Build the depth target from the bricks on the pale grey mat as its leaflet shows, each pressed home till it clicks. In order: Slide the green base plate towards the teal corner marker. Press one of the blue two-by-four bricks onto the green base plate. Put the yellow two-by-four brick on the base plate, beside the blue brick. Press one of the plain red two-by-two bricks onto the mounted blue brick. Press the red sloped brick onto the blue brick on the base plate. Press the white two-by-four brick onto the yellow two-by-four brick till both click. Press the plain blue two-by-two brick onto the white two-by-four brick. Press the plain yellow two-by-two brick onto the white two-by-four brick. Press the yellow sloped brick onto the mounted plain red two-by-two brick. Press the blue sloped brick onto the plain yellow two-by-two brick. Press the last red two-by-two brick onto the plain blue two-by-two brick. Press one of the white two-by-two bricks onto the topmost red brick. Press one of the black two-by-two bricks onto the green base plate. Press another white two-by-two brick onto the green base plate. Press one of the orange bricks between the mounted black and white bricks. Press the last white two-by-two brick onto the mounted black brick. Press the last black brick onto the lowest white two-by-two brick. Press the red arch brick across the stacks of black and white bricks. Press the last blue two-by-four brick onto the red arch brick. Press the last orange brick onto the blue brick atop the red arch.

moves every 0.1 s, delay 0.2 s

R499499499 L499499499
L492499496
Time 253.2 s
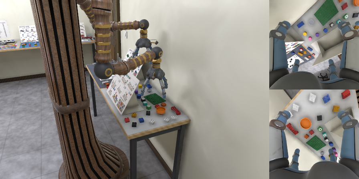C527 R538666578500600500448500585195t500390679i609500679m500609679r391500679e457600512 L519633663500600500552500415195t500610679i610500679m500390679r390500679e421568698

L482499491
L482499491
R499500499 L491499496
hold
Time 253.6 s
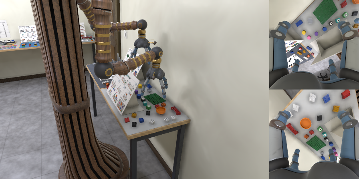C527 R538665578500600500448500585195t500390679i609500679m500609679r391500679e457600512 L514633660500600500552500415195t500610679i610500679m500390679r390500679e416570697

L500500499
hold
hold
hold
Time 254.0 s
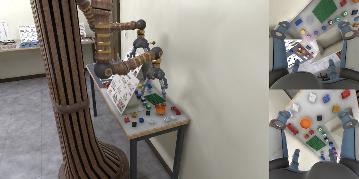C527 R538666578500600500448500585195t500390679i609500679m500609679r391500679e457600512 L514633660500600500552500415195t500610679i610500679m500390679r390500679e416570697

L498498498
R499499499
hold
L499500499
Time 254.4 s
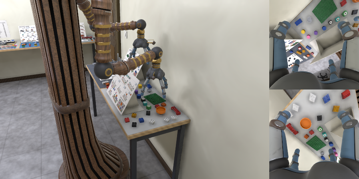C527 R538666578500600500448500585195t500390679i609500679m500609679r391500679e457600512 L514633660500600500552500415195t500610679i610500679m500390679r390500679e416570697

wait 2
Li507500497r493500497
Li520500491r481500491
Li526500487r474500487
Li523500487r477500487
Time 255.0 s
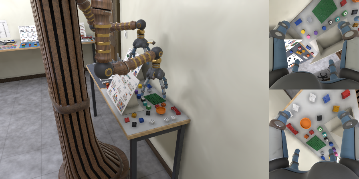C527 R538666578500600500448500585195t500390679i609500679m500609679r391500679e457600512 L513633660500600500552500415195t500610679i617500676m500390679r384500676e416570697

Li516500489r484500489
Li511500491r488500490
hold
Li504500496
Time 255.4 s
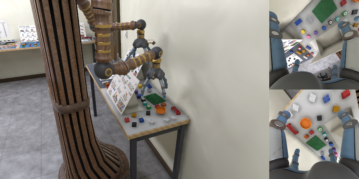C527 R538666578500600500448500585195t500390679i609500679m500609679r391500679e457600512 L513633660500600500552500415195t500610679i642500661m500390679r359500662e416570697

Ri501500500r499500500 Li504500497
Ri507500497r493500497 Li504500496
Ri517500492r483500492 Li503500497
Ri526500486r474500486
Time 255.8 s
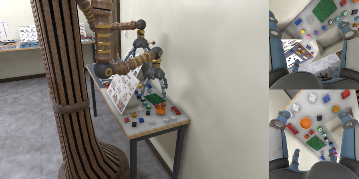C527 R538666578500600500448500585195t500390679i611500679m500609679r389500679e457600512 L513633660500600500552500415195t500610679i645500659m500390679r354500658e416570697

Ri530500482r470500482
hold
hold
Ri504500496r496500496
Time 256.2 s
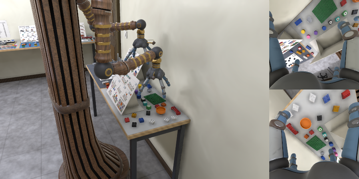C527 R538666578500600500448500585195t500390679i642500661m500609679r358500661e457600512 L513633660500600500552500415195t500610679i646500657m500390679r354500657e416570697

hold
Rt500503500m500497500 Lt500496500m500503500
Rt500509500m500491500 Lt500491500m500509500
Rt500512500m500488500 Lt500488500m500512500
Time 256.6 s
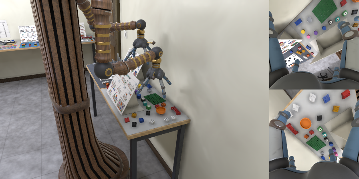C527 R538666578500600500448500585195t500391679i645500658m500609679r355500658e457600512 L513633660500600500552500415195t500609679i646500657m500391679r354500657e416570697

Rt500511500m500489500 Lt500490500m500511500
Rt500508500m500489500 Lt500493500m500511500
Rt500505500m500489500 Lt500495500m500511500
Rt500505500m500489500 Lt500495500m500511500
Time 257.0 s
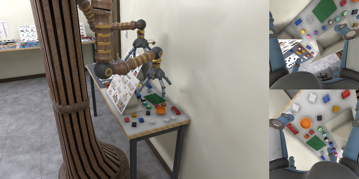C527 R538666578500600500448500585170t500405679i646500657m500595679r354500657e457600512 L513633660500600500552500415171t500595679i646500657m500405679r354500657e416570697

Rt500506500m500489500 Lt500494500m500511500
Rt500507500m500489500 Lt500493500m500511500
Rt500508500m500489500 Lt500492500m500511500
Rt500508500m500489500 Lt500492500m500511500
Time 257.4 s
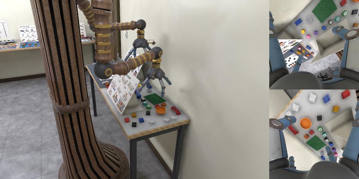C527 R538666578500600500448500585150t500412679i646500657m500581679r354500657e457600512 L513633660500600500552500415150t500588679i646500657m500418679r354500657e416570697

Rt500508500m500489500 Lt500492500m500512500
Rt500508500m500488500 Lt500492500m500512500
Rt500508500m500488500 Lt500492500m500512500
Rt500508500m500488500 Lt500492500m500512500
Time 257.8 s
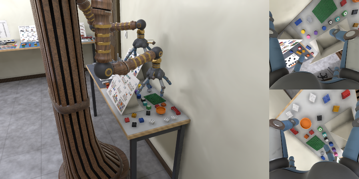C527 R538666578500600500448500585127t500422679i646500657m500568679r354500657e457600512 L513633660500600500552500415127t500578679i646500657m500432679r354500657e416570697

Rt500508500m500488500 Lt500492500m500512500
Rt500511500m500487500 Lt500489500m500512500
Rt500512500m500487500 Lt500488500m500513500
Rt500512500m500487500 Lt500488500m500513500
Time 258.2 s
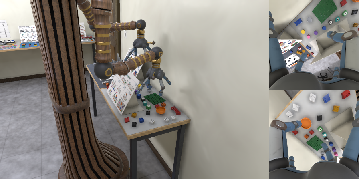C527 R538666578500600500448500585102t500433679i646500657m500554679r354500657e457600512 L513633660500600500552500415102t500568679i646500657m500446679r354500657e416570697

Rt500513500m500487500 Lt500487500m500513500
Rt500513500m500487500 Lt500487500m500513500
Rt500513499m500488499 Lt500487500m500512500
Rt500513499m500493499 Lt500487500m500506500
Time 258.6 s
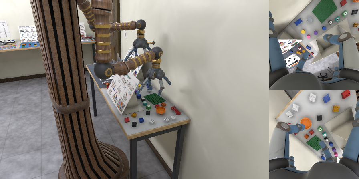C527 R538666578500600500448500585070t500449679i646500657m500539680r354500657e457600512 L513633660500600500552500415071t500551679i646500657m500461679r354500657e416570697

Rt500513500m500495500 Lt500487499m500505499
Rt500511500m500498500 Lt500487499
Rt500502499i500500501m500494498r500500501 Lt500496498i499500501m500509497r501500501
Rt500512494i498500502m500479490r502500502 Lt500488494i494500505m500523489r506500505
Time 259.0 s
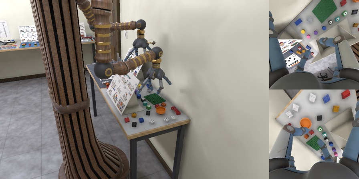C527 R538666578500600500448500585047t500465679i646500657m500531679r354500657e457600512 L513633660500600500552500415047t500535679i646500657m500469679r354500657e416570697

Rt500504500i500500501m500501500r500500501 Lt500498501i501500500m500500501r499500500
Rt500509497i497500503m500490495r503500503 Lt500491497i498500502m500509495r502500502
Rt500515493i492500506m500482489r508500506 Lt500506504i503500497m500487506r497500497
Rt500496502i501500499m500506503r499500499 Lt500500501i501500499m500498501r499500499
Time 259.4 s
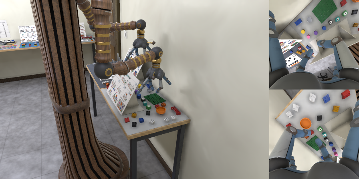C527 R538666578500600500448500585031t500472677i645500658m500523676r355500658e457600512 L513633660500600500552500415030t500528677i644500659m500478676r356500659e416570697

Rt500493505m500514507 Lt500504503i502500498m500490505r498500498
Ri506500495r494500495 Lm500495502
hold
hold
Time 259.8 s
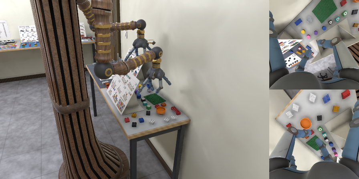C527 R538666578500600500448500585037t500470679i645500658m500527678r355500658e457600512 L513633660500600500552500415039t500530679i646500658m500472679r355500658e416570697

Rm500501500 Lm500499500
hold
R499499498
hold
hold
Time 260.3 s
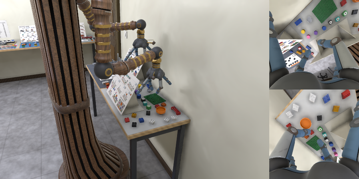C527 R538665578500600500448500585041t500469679i646500657m500530679r354500657e457600512 L513633660500600500552500415041t500530679i646500657m500470679r354500658e416570697

hold
B497498494
B490492479
L499498497 B482485462
B477482453
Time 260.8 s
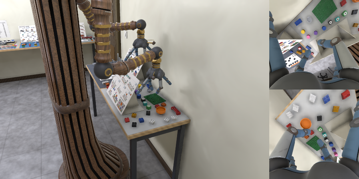C527 R538666575500600499449500586041t500470679i646500657m500530679r354500657e455600508 L515633658500600499551500414041t500530679i646500657m500470679r354500657e419570694

L499497492 B477483455
B483487467
B493494485
hold
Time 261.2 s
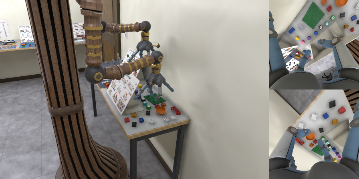C527 R534665546500600500461500592041t500470679i646500657m500530679r354500657e443600493 L522632630500600500539500408041t500530679i646500657m500470679r354500657e432570682

hold
hold
hold
hold
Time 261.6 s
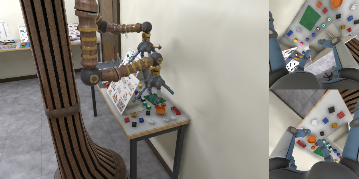C527 R534666546500600500462500592041t500470679i646500657m500530679r354500657e444600493 L523634631500600500538500408041t500530679i646500657m500470679r354500657e433570682

hold
hold
hold
hold
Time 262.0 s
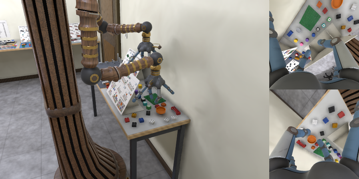C527 R533665544500600500462500593041t500470679i646500657m500530679r354500657e443600492 L523633629500600500538500407041t500530679i646500657m500470679r354500657e433570681

hold
R499499499
R498498498e501505501 L498498498e502504501
Re502510501 Le503507502
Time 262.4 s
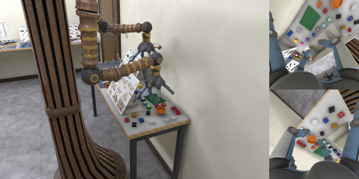C527 R534666545500600500462500592041t500470679i646500657m500530679r354500657e443600493 L523633630500600500538500408041t500530679i646500657m500470679r354500657e433570682

Re503513502 L499498498e504509502
Re504515503 Le505510503
Re504518503 Le506512503
Re505519503 Le506514503
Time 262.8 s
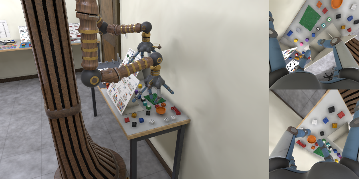C527 R533665545500600500462500593041t500470679i646500657m500530679r354500657e443606493 L523633630500600500538500407041t500530679i646500657m500470679r354500657e434574683

Re505520503 Le506514503
Re506520503 Le507514503
Re506520504 Le507514503
Re506520504 Le507514503
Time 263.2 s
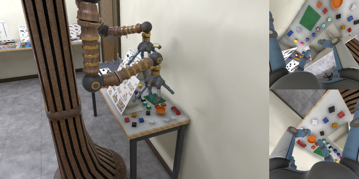C527 R533665545500600500462500593041t500470679i646500657m500530679r354500657e444614493 L523633630500600500538500407041t500530679i646500657m500470679r354500657e436581684

Re507519504 Le507512503
Re506516504 Le506510502
Re505512504 L499500499e505508501
R499501499e505509503 Le504506501
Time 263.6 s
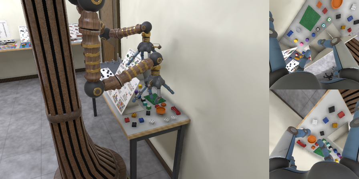C527 R533665545500600500462500593041t500470679i646500657m500530679r354500657e446622494 L523633630500600500538500408041t500530679i646500657m500470679r354500657e438586685

Re504507502 L499500499
hold
hold
hold
